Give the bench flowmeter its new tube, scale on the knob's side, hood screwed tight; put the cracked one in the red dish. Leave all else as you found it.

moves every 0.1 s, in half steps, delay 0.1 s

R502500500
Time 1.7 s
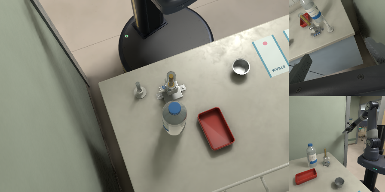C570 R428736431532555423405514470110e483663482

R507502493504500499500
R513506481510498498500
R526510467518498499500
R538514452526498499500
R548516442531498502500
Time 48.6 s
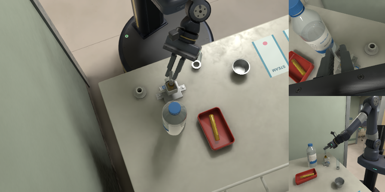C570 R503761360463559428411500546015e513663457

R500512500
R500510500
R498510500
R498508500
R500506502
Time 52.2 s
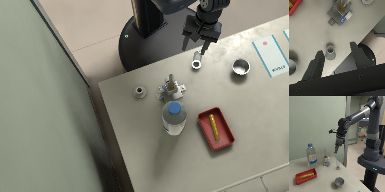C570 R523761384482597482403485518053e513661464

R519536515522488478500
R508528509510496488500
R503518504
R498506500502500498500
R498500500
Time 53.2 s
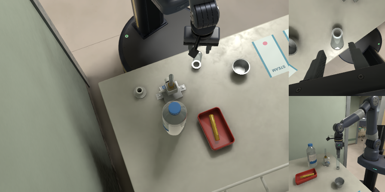C570 R528770387500600500400500507047e513664455

R500572500
R500576500
R498566500498500500500
R498546502
R498524502
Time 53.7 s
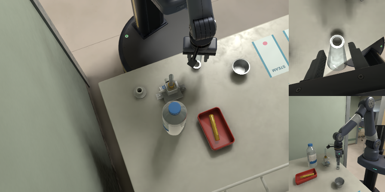C570 R528788387500600500400500507047e515669444

R498510502
hold
hold
R500498500500500500460
R500500500500500500460
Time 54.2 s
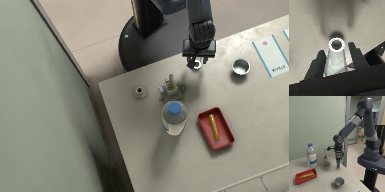C570 R528791388500600500400500507047e516670442

R500500502500500500460
R498500502500500500466
hold
hold
R500498500
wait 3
R498492500
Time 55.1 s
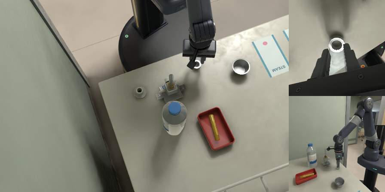C570 R528791388500600500400500507028e516670442

R498482500
R498462500
R497442496
R490422490500502500500
R482410481500504500500
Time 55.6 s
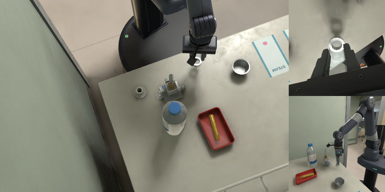C570 R527782387500600500400500507028e515667447

R472408471500506500500
R462410460500508500500
R454416451502510500500
R449420446502510502500
R447428445500510502500
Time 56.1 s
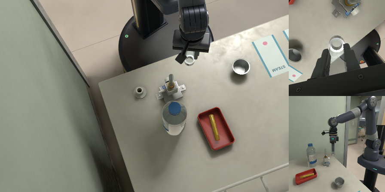C570 R518758377501600500401500514028e510664453

R445434443498512500500
R447452445500512500500
R455476453500508500500
R468494467500504500500
R481502483500504500500
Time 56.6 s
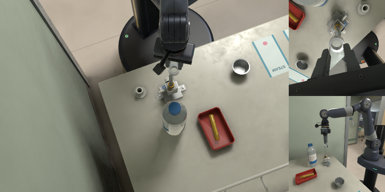C570 R505745362500600500403500523028e506668445

R493504493
R498500498498500502500
hold
hold
R500508502
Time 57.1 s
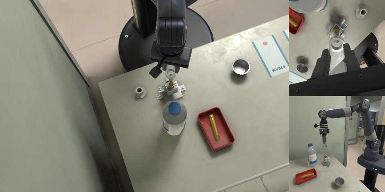C570 R503746361499600500403499524028e506669443

R500516502
R500534502
R500550502
R500564502
R500570502
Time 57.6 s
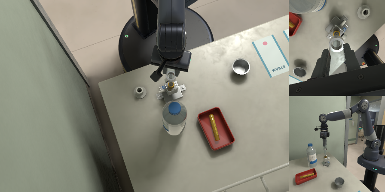C570 R503754361499600500403499524028e506669441

R500566502
R500556502
R500538502
R500526502
R500514502
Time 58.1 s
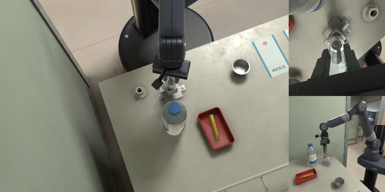C570 R503769361499600500403499524028e506672436

R500508502
hold
hold
hold
R498502502
R498506502
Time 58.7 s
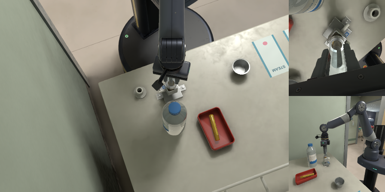C570 R504771361499600500403499524028e506673436

R500510500
R500508500500508500500
R500504502500546498500
R500504502500588500500
R500504502500608500500
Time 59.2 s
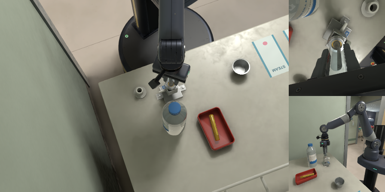C570 R503773361500600500411500546028e506673435

R500504502500612500500
R500504502500614500500
R500504502500612498500
R498504502500612498500
R498504502500612500500
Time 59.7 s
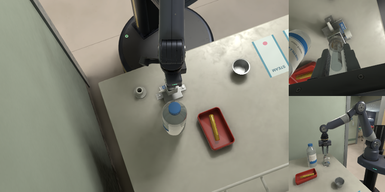C570 R504773361500600500494500600028e506673435

R498504502500612500500
R498504502500614500500
R499504504500612500500
R499504504500614500500
R501504504500612500500
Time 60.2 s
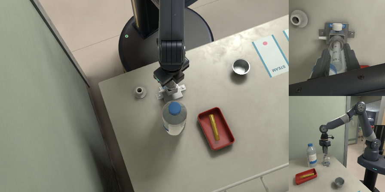C570 R503773361500600500583500555028e506673435

R501504504500612500500
R501504504500614500500
R501504504498612500500
R501504504500614500500
R501504504500612500500
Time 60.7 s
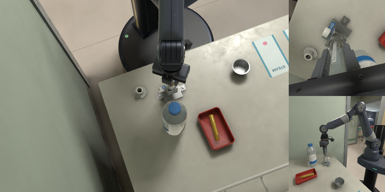C570 R503773361500600500590500456028e505673434

R501504504500612500500
R503504504500612500500
R503504504500614500500
R503504504500614500500
R503504504500612500500
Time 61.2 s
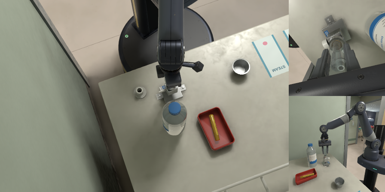C570 R503773361500600500507500400028e505673435

R503504504500612500500
R502504502500612500500
R502504502500614500500
R502504502500614500500
R502504502500606500500
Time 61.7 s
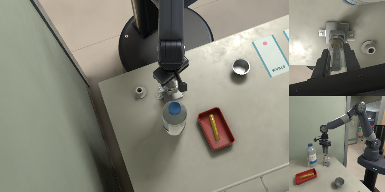C570 R503773361500600500417500444028e505673435

R502504502500564500500
R502504502500524500500
hold
hold
R502504502500500500513
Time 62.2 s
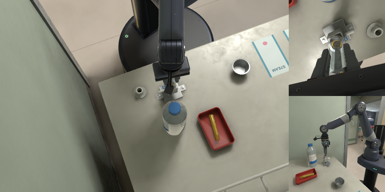C570 R503773361500600500402500480028e506673435

hold
hold
hold
R498498500500492500500
R498498500500450500500
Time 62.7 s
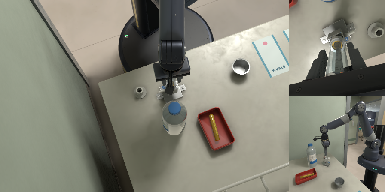C570 R504774361500600500402500479041e506673434

R498498500500406500500
R500498502500386500500
R500496502500382500500
R498496500500380500500
R498498500500378500500
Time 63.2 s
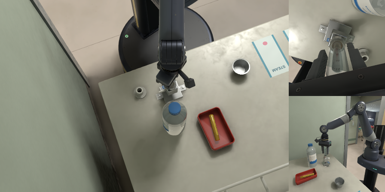C570 R503773361499600500455500411041e506673435

R498498500500378500500
R500498502500380500500
R500498502500380500500
R500500502500380500500
R500500500500382500500
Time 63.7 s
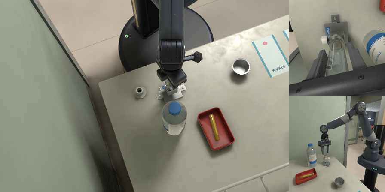C570 R503773361500600500562500422041e506673435

R498500500500382500500
R498500502500382500500
R500498502500380500500
R500498502500382500500
R500500502500382500500
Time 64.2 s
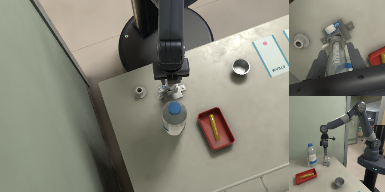C570 R503773361500600500598500521041e505673435

R500500502500380500500
R500498500500380500500
R498498500500380502500
R498500502500388500460
R500500502500430500460
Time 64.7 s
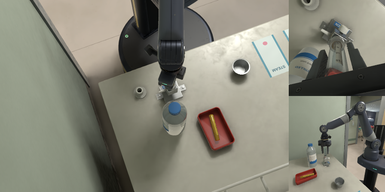C570 R503773361500600501525500597041e505673435

R500500502498474500460
hold
R500498502
hold
R500498502500510500500
R500498502500550500500
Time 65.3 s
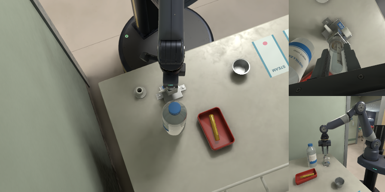C570 R503773361500600500504500600029e505673435

R500498502500594500500
R500498502500616500500
R500498502500618500500
R500498502500618500500
R500498502500618500500
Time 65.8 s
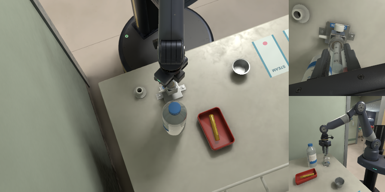C570 R503773361500600500575500566029e505673435

R500498500500620500500
R500498500500620500500
R500498500500620500500
R498498500500620500500
R498498500500618500500
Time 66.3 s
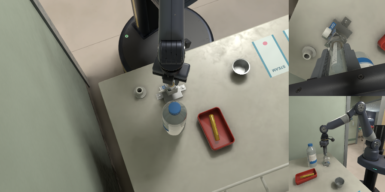C570 R503773361500600500592500461029e506673434

R498498500500620500500
R498498502500618500500
R498498502500620500500
R498498502500618500500
R498498502500618500500
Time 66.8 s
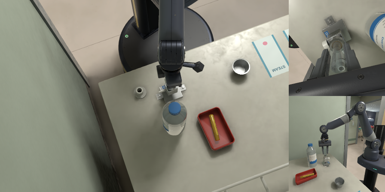C570 R503773361500600500505500400029e506673434

R498498502500620500500
R498498502500620500500
R498498502500622500500
R498498502500612500500
R498498502500572500500
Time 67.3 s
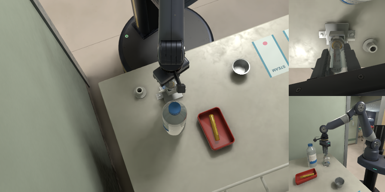C570 R503773361500600500413500451029e505674434

hold
R498498502500504500500
hold
R498498502500500500512
hold
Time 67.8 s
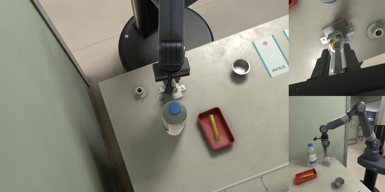C570 R503773361500600500402500481029e505674434

hold
R500500502
R500500502500492500500
R500500502500450500500
R500498502500404500500
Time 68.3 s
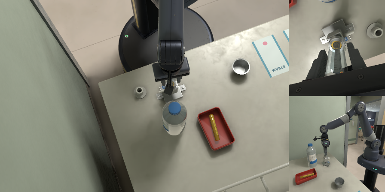C570 R503773361500600500402500478041e505673434

R500498502500384500500
R500498500500382500500
R500500500500382500500
R500500502500382500500
R500500502500380500500
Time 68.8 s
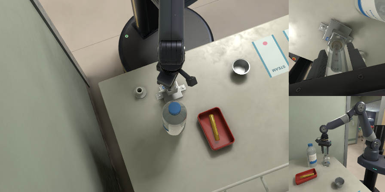C570 R503773361500600500466500406041e506674434

R500498502500380500500
R498498500500382500500
R498498500500380500500
R500500502500382500500
R500500502500380500500
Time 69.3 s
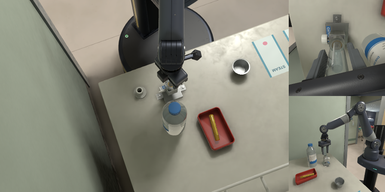C570 R503773361499600500570500428041e506673434

R500498502500382500500
R498498500500382500500
R500500500500380500500
R500500502500382500500
R500498502500380500500
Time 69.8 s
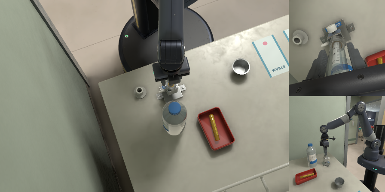C570 R503773361500600500595500531041e505673435

R498498502500380500500
R498500500500382500500
R500500500500390500460
R500498502500430500500
R500498502500476500500
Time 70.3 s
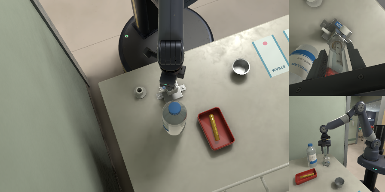C570 R503773361500600500515500599036e505674434

hold
R500498502500508500500
R500498502500550500500
R500498502500594500500
R498498502500616500500
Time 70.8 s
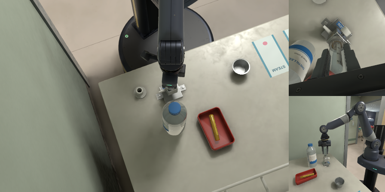C570 R503773361500600500519500598029e505674434

R498498502500620500500
R498498502500620500500
R500498502500618500500
R500498502500620500500
R498498502500618500500
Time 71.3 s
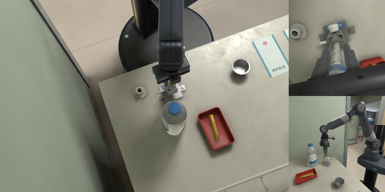C570 R503774361500600500596500527028e505673435

R498498502500618500500
R498498502500620500500
R498498502500620500500
R498498502500622500500
R498498502500620500500
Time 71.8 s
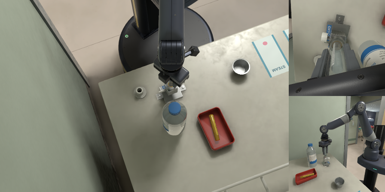C570 R503774361500600500567500425028e506673435

R498498502500618500500
R498498502500618500500
R498498502500620500500
R498498502500618500500
R498498502500622500500
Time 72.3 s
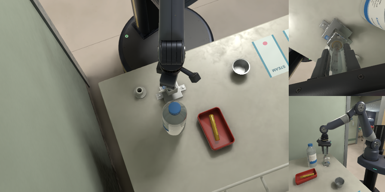C570 R503774361499600500463500407028e506674434

R498498502500618500500
R500498502500610498500
R500498502500570500500
hold
hold
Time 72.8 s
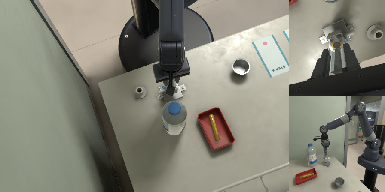C570 R503774361499600501402500478028e506674434

hold
hold
hold
R499498504
hold
hold
R499498504500500500513
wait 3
